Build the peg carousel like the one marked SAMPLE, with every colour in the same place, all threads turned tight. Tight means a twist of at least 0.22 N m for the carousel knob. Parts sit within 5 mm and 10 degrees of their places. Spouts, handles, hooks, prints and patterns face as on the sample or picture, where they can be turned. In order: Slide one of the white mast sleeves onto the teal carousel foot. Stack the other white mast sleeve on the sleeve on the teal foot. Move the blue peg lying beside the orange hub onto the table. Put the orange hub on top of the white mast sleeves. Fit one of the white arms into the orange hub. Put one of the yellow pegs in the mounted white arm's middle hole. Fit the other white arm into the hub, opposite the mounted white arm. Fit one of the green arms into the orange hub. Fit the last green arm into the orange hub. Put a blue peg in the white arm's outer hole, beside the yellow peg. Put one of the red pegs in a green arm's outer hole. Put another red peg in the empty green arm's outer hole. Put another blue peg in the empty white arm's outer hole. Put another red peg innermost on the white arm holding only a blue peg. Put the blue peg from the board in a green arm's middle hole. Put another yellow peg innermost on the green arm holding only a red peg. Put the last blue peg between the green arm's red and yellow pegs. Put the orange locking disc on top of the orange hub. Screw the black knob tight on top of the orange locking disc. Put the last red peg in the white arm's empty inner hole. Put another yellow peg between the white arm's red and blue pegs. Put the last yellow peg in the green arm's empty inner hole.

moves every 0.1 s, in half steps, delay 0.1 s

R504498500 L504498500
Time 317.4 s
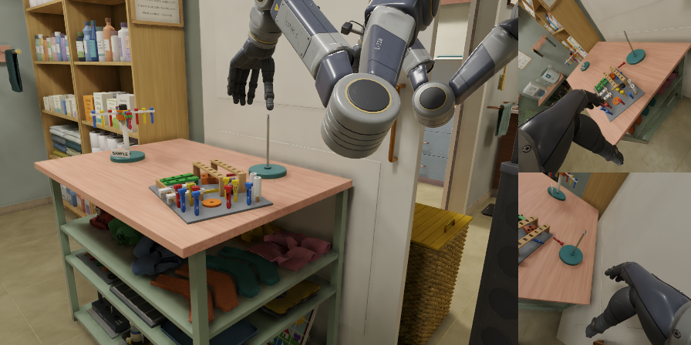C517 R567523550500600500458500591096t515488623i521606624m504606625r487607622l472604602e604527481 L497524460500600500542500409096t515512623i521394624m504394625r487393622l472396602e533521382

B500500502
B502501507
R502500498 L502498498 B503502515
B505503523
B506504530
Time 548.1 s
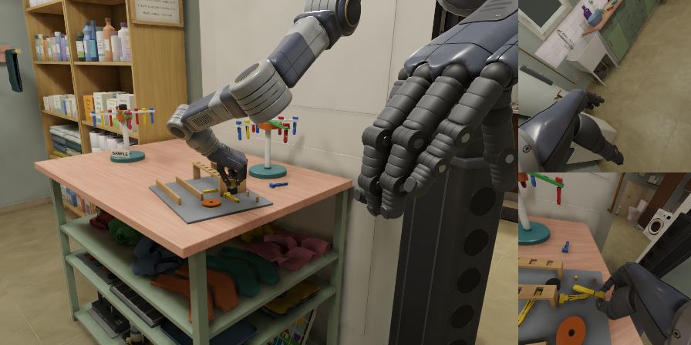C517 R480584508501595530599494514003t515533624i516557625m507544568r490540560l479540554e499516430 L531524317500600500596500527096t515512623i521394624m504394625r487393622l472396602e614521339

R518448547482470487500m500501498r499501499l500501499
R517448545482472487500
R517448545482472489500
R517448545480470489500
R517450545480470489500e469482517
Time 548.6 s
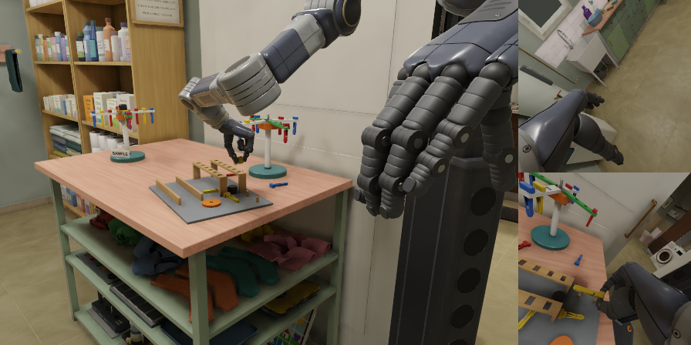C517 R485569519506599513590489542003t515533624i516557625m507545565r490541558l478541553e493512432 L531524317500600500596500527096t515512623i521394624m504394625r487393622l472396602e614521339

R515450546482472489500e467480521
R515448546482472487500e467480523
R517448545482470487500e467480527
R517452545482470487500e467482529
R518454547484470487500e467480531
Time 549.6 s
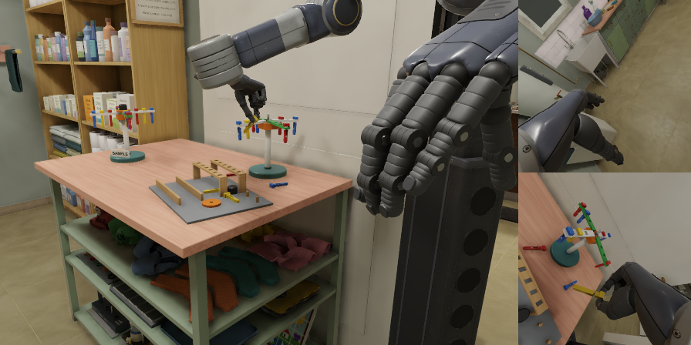C517 R496542545534594491549491587003t515533624i516557625m507545565r490542558l478541553e475502450 L531524317500600500596500527096t515512623i521394624m504394625r487393622l472396602e614521340

R515482546495470478500e493504518
R515486544499470478500
R515490542501470478500
R517494539501472478500
R517494537501472478500
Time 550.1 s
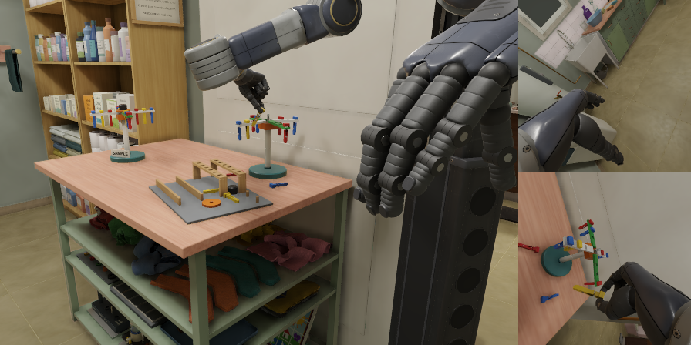C517 R501538557554584500520487597003t515533624i516557625m507545565r490542558l478541553e475505454 L531524317500600500596500527096t515512623i521394624m504394625r487393622l472396602e614521339

R515494538501472478500
R515494540501472478500
R517496539501472478500e502510508
R519496539501472478500e500506508
R517496537501470478500e502508508
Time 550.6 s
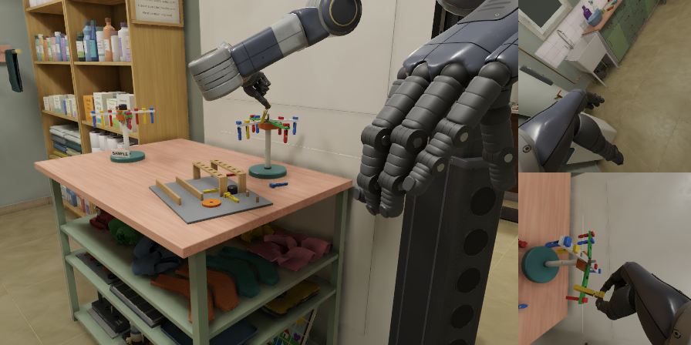C517 R505536568569570517491485598003t515533624i516557625m507545565r490542558l478541553e475509456 L531524317500600500596500527096t515512623i521394624m504394625r487393622l472396602e614521339

R517496539499470480500e498506510
R519496539499472480500e494500514
R519494539501472478500e493494516
R517496537501472478500
R517498533501476482500
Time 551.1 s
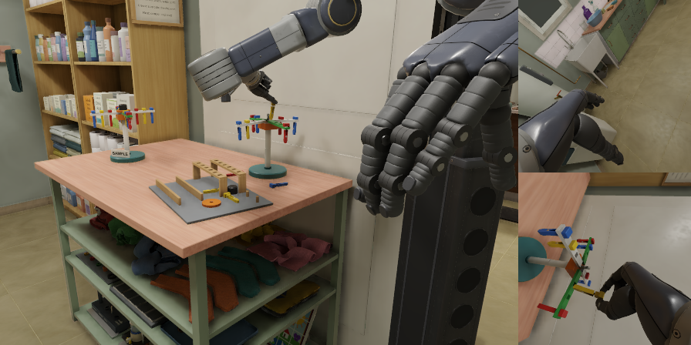C517 R510534579575555537462490592003t515533624i516557625m507545565r490542558l478541553e474508461 L531524317500600500596500527096t515512623i521394624m504394625r487393622l472396602e614521340

R513508524502484488500
R508516514500492494500
R504514506500496498500
hold
hold
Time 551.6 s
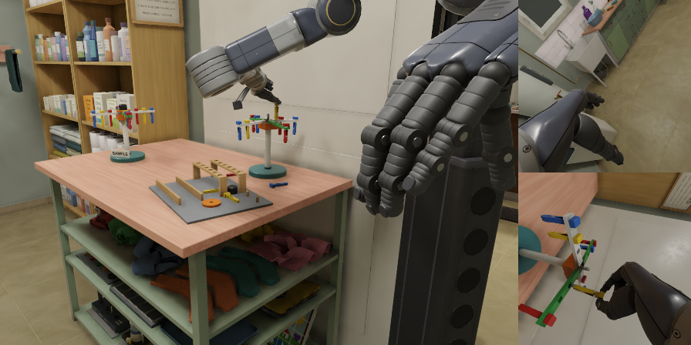C517 R512536584575549545452493587003t515533624i516557625m507545565r490542558l478541553e473508463 L531524317500600500596500527096t515512623i521394624m504394625r487393622l472396602e614521340

hold
hold
R502504502500502500500
R502508502498506500500
R502510502e500506504
R502512502500504502500e502506502
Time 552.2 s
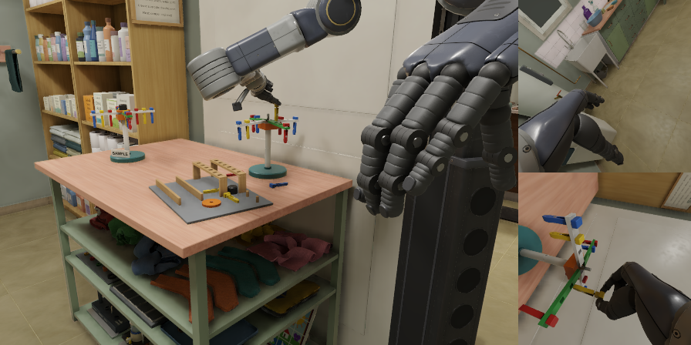C517 R512537584576549543454494588003t515533624i516557625m507545565r490542558l478541553e474510464 L531524317500600500596500527096t515512623i521394624m504394625r487393622l472396602e614521339

R502518502
R502526502
R500544502
R500558504
R500552504t500507498i500496499r500501500
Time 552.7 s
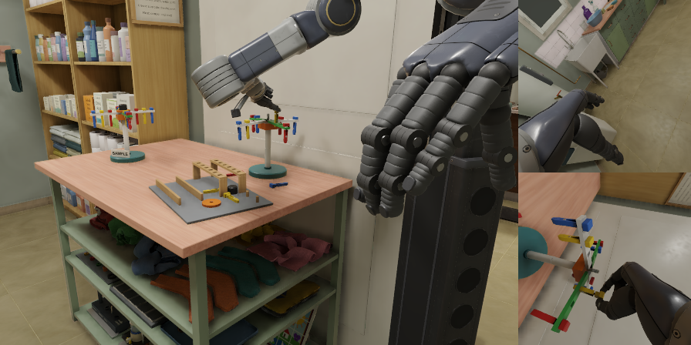C517 R512544584576550542455493589003t515533624i516557625m507545565r490542558l478541553e477515463 L531524317500600500596500527096t515512623i521394624m504394625r487393622l472396602e614521339

R500534502
R500516502e504506500
Ri501494498
hold
hold
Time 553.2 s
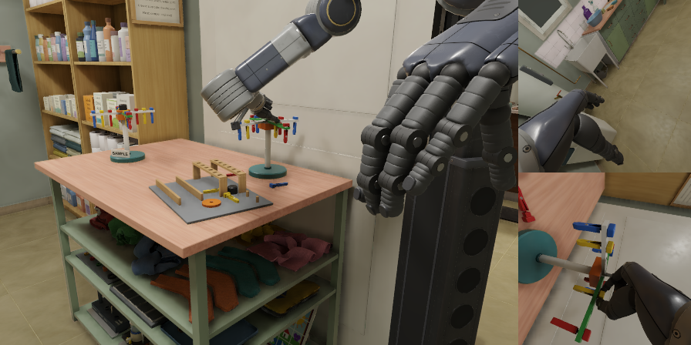C517 R512552584576550542455493589003t515534624i516558625m507545565r490542558l478541553e481521463 L531524317500600500596500527096t515512623i521394624m504394625r487393622l472396602e614521339

Rt500503499i500497499
Rt500501500i500500501
Rt500499500i500502500
Rt500497500i500502500
Rt500496500i499504499
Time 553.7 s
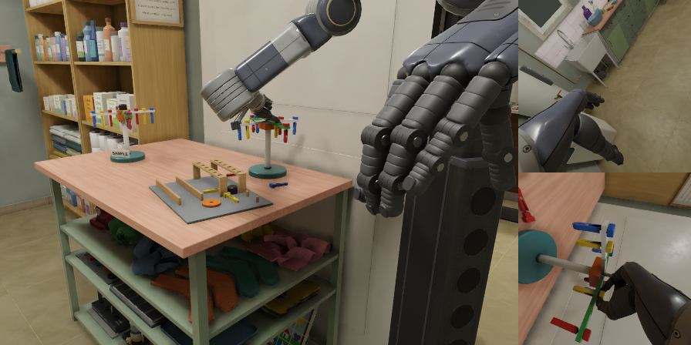C517 R512552584576550542455493589005t515533624i516560626m507545565r490542558l478541553e480520463 L531524317500600500596500527096t515512623i521394624m504394625r487393622l472396602e614521339

Rt500492500i499509499m500500502r500500502l500500501
Rt500494501r500500503
Ri500505500m500498505r500498506l501497503
Rl501498504
Rt500499500m500500502l500500502
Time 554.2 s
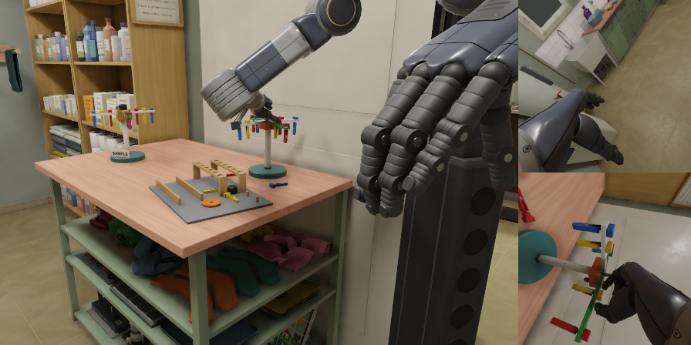C517 R512552584576550542455493589017t515525625i515569625m507543569r490541563l479539555e480520463 L531524317500600500596500527096t515512623i521394624m504394625r487393622l472396602e614521339

R496496498m500500502r500500502l500500502
R486490492l500500502
R481482483498500502500m499500502
R487474470494498506500m499500502l501500502
R494482452490496512500m500500502
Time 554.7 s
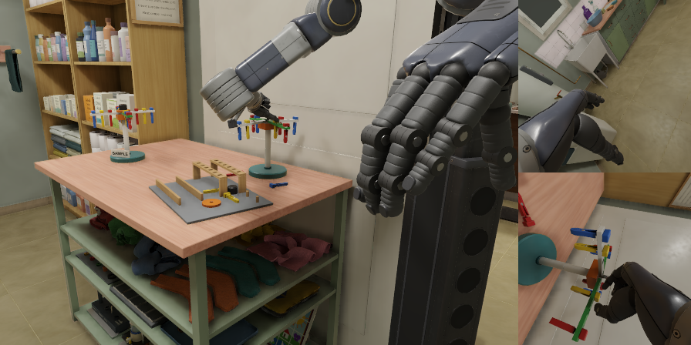C517 R508549582575551542455494589017t515524625i515569625m506543572r490540566l478539558e479516460 L531524317500600500596500527096t515512623i521394624m504394625r487393622l472396602e614521339

R502508432485496519500e475426455
R508542432483496521500m500501502
R508572448487496516500m500501501
R505590464488496510500e519522481
R503596472490498508500
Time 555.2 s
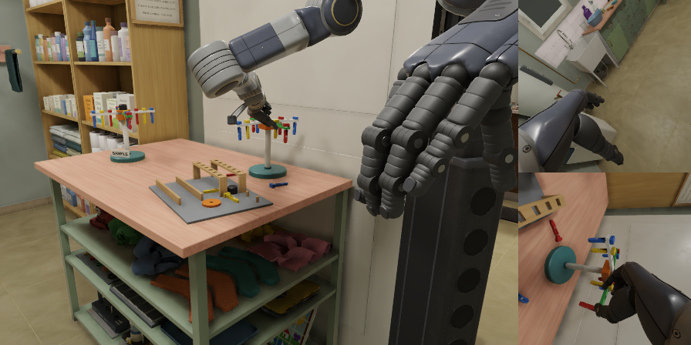C517 R508559566564567538451497587018t515524625i515569625m506543574r490540566l479539560e478509450 L531524317500600500596500527096t515512623i521394624m504394625r487393622l472396602e614521339

R503598476492498508500
R503598474492498508500
R503594474492498508500
R503588476492498508500
R503570482494498506500
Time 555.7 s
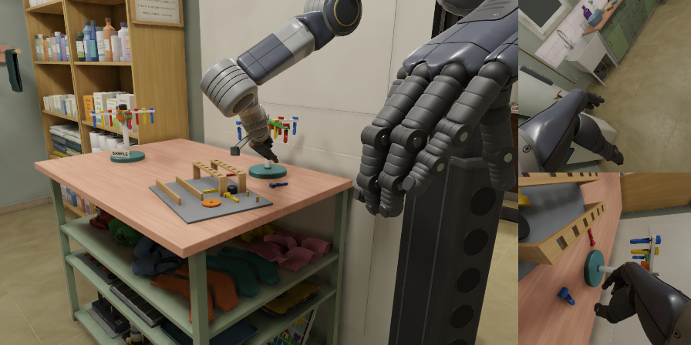C517 R508586558558574534450500586018t515524625i515569625m507544574r490540566l479539560e485518448 L531524317500600500596500527096t515512623i521394624m504394625r487393622l472396602e614521339

R502548488496500506500
R502528494
hold
hold
hold
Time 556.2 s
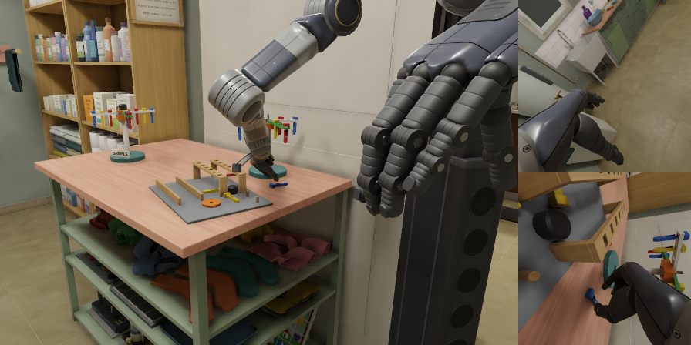C517 R509596555556576532450500586018t515524625i515569625m507544574r490540566l479539560e487521449 L531524317500600500596500527096t515512623i521394624m504394625r487393622l472396602e614521339

R500512502
R500526502500498500500
R500532502
R500528502
R500518502
